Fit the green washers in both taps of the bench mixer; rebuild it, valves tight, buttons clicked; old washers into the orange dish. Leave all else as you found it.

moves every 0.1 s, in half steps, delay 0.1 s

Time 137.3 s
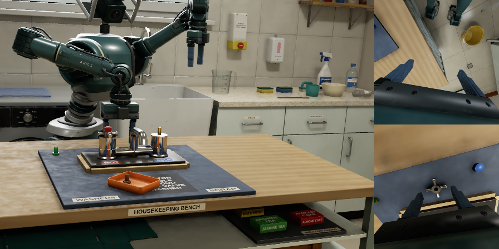C512 R455602665500600499593500537069e382533669 L512551765500600500530500595110e505508838

R536458477e531598471
R535474476e551644470
R535476476e567644482
R540476473e577598492
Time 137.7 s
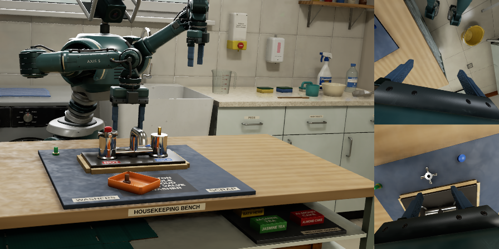C512 R462592659500600500593500537069e392559664 L512551765500600500530500595110e505508838

R546476471e571540494
R549474471e560494493
R551472467e556478494
R556468460e560468496
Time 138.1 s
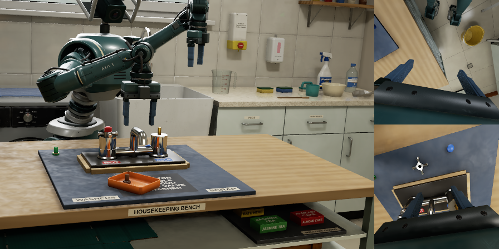C512 R472587653499600500593501537069e406562663 L512551765500600500530500595110e505508838

R559468458500500497500e560464499
R551498464e545474501
R540540473499500498500e525492502
R524564482
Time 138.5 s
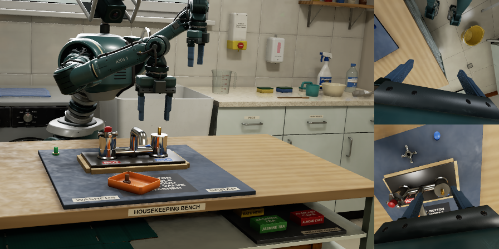C512 R484584646500600501593500537069e416557663 L512551765500600500530500595110e505508838

R509568492
R500554500
R498536501
R500520500
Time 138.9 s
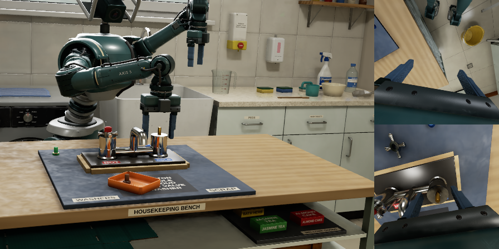C512 R486597644500600500593500538069e415559663 L512551765500600500530500595110e505508838

hold
hold
hold
R500500500500500500460
R500500500500500500460
